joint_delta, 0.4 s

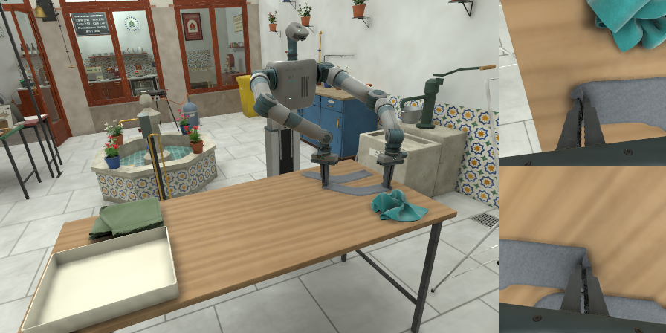R joints 82 24 -119 93 -103 56 -45, 594 -110 14, 4 3 -100, -87 -50 -6, 6. L joints 72 12 -97 42 88 -69 29, 764 143 14, 0 -5 -100, -4 -100 5, 6. Torso joints 788. Base. Camera 1775 -960 728, -87 31 -39, 37 93 -7

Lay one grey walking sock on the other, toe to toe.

R501501501500502501498497 L501506499514497504509497 B500500500
